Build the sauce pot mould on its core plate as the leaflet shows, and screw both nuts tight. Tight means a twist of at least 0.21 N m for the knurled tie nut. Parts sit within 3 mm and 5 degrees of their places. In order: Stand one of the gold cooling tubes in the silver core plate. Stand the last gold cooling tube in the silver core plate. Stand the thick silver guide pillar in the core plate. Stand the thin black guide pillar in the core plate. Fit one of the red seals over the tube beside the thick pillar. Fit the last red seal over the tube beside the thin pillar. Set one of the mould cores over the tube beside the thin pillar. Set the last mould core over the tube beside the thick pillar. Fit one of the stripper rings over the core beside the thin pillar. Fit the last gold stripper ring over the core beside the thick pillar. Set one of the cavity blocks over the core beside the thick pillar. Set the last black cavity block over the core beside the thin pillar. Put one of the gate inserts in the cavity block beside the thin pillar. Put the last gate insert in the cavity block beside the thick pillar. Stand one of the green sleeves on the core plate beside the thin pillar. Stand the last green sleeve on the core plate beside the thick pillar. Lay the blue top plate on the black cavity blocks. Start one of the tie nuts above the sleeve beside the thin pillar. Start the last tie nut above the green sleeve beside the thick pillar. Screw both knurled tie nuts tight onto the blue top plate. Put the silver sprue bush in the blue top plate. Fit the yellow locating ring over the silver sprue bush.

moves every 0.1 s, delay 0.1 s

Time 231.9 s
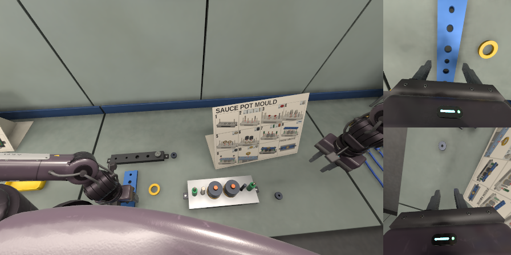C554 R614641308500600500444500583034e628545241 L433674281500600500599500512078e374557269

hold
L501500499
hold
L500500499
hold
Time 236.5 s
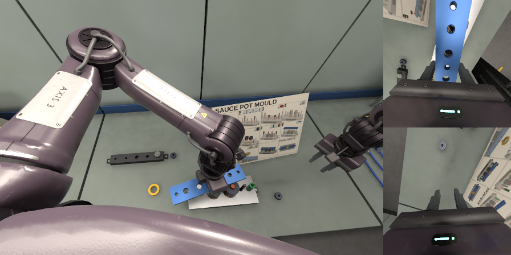C554 R613642308500600500444500583034e627545240 L513643291499600500534501406056e453545320

L536505498500515499500e534502491
L520509499500509499500e520505494
L507511499500504499500e511507496
L500509500
L498505500
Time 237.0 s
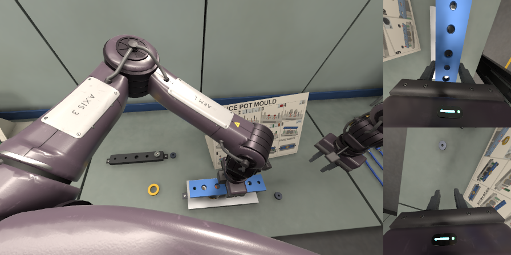C554 R613641308500600500444500583034e627545240 L529648290500600500510500401056e468547317

L498502499
L499500499
L499499499
hold
hold
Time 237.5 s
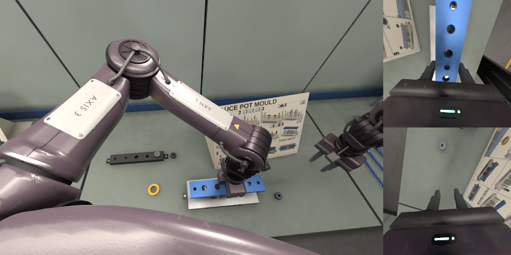C554 R613641308500600500444500583034e627545240 L530650290500600500511500401056e468548316

hold
hold
hold
L498498499
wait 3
L499498500500501500500
L499498502
L498498504
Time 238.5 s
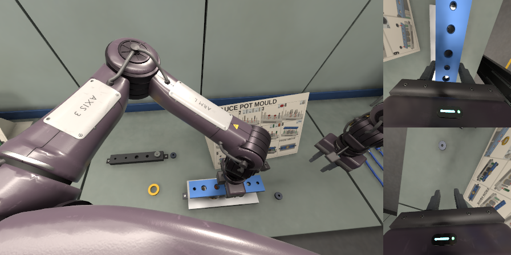C554 R613641308500600500444500583034e627545240 L529650290500600500510500401056e468548316

L498499504
L499501502
L499502500
L499503499
L499503499
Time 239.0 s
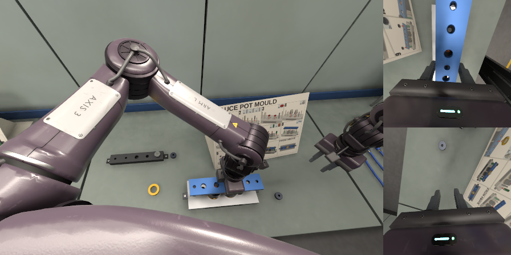C554 R613641308500600500444500583034e627545240 L529651292500600500510500400056e468549317

L499503499
L499503499
L498503499
L498503499
L499503499
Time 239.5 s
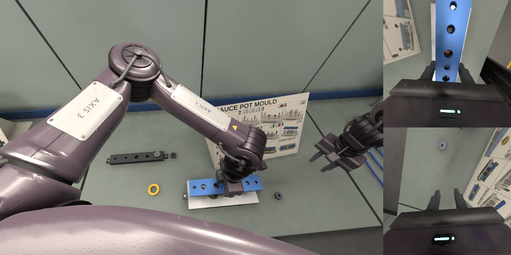C554 R613641308500600500444500583034e627545240 L529654292500600500510500400056e468551316

L499503499
L499503500
L499503500
L498503499
L498503498
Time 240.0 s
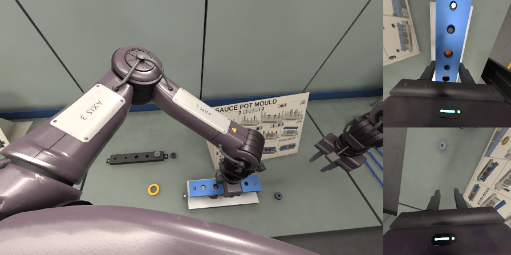C554 R613641308500600500444500583034e627545240 L529657292500600500510500400056e469552316

L499503499
L499503499
L499503499
L499503499
hold
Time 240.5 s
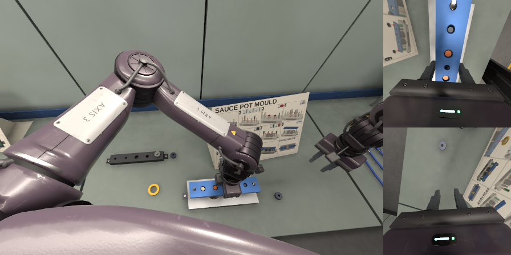C554 R613641308500600500444500583034e627545240 L529660292500600500510500400056e469554316

L499498499
hold
hold
hold
hold
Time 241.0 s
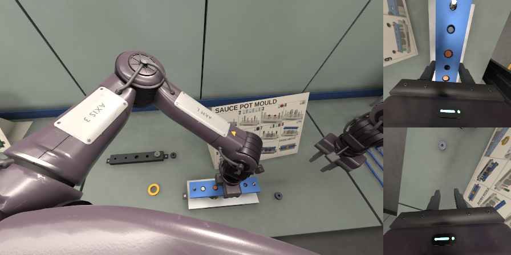C554 R613641308500600500444500583034e627545240 L529660292500600500510500400056e470554316

hold
R499499499500500500518 L498499499500500500512
hold
hold
hold
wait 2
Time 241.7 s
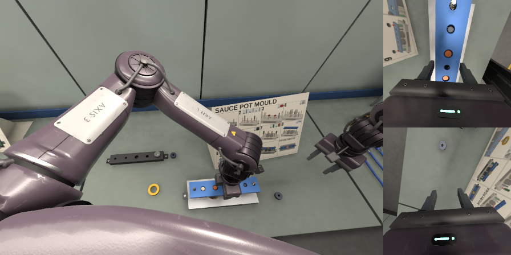C554 R613641308500600500444500583052e627545241 L529660292500600500510500400068e469554316

R496501497500499500500 L499495500
R491506493500496500500 L499487500
R485511488500493500500 L494480500
R479516484500489499500 L484476502500499500500
R473521480501486499500 L472477508500497500500
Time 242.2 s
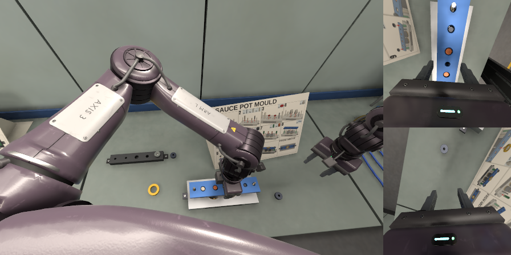C554 R609644305499600500439500579052e627546240 L528655292500600500510500400068e468551317

R469525478500485500500e502514498 L459484512500496500500
R468528478500484500500e499513504 L451489515500496500500
R470531479500484500500e499512506 L449490517500496500500
R475531482500485500500e499516506 L450490516500495500500
R482529486500487500500e497514510 L452490517500495500500
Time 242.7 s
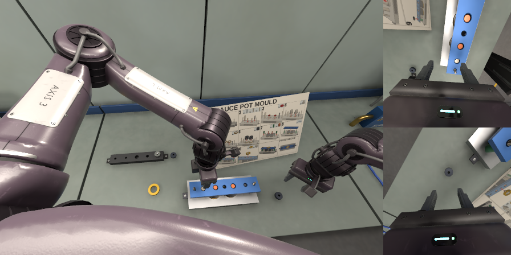C554 R594659294500600500418500558052e628552240 L507646300500600500517500401068e444544320

R489525491501490500500 L452490519500495500500
R494518496501494501500 L452491520500496501500
R497511497 L452492522500496501500
R499506499500499500500 L454493525500495500500
L454496526500495500500e459496477
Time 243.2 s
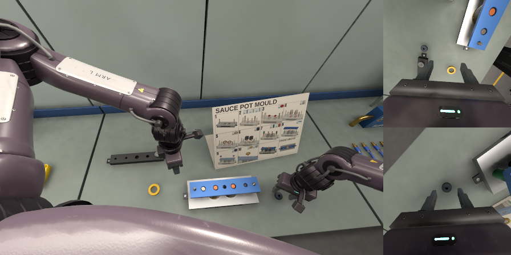C554 R589672290500600500410500544052e627557244 L480641311500600500526500403068e414539313

L452498525500495501500
R499499499 L455500522500496500500
L460501517500496500500
L467501513
L476501509500498501500
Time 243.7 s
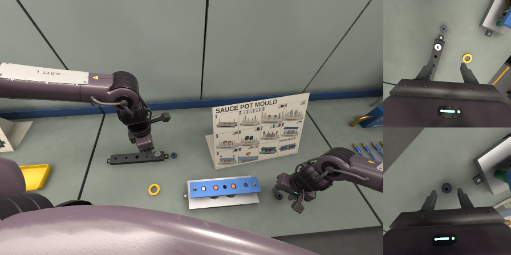C554 R589673290500600500410500543052e627558244 L456641323501600500534500406068e393540299

L486501505
hold
hold
hold
hold
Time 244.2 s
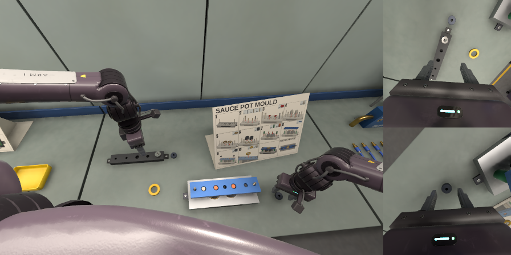C554 R589673290500600500410500543052e627558244 L449641326500600500536500407068e389541295

hold
hold
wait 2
R500507499
R500515499
R500515499
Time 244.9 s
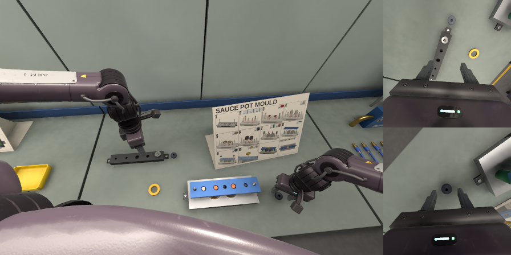C554 R589675290500600500410500543052e627558245 L449641326500600500536500407068e389541295

R500512499
R500507499 L500499499
R500503499
R500501499
hold
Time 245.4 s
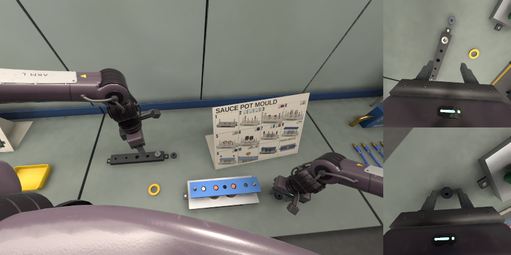C554 R589680290500600500410500543052e626561247 L449641326500600500536500407068e389541295

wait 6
R500500499500500500466
hold
hold
R500499499
hold
hold
hold
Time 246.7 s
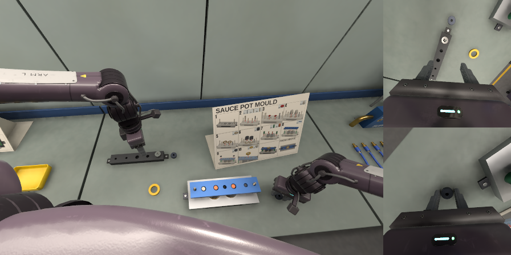C554 R590680290500600500410500543036e626561247 L449641326500600500536500407068e389541295

hold
R499494499500499500500
R499485499500497500500
R497475500500493500500
R493465501500488500500
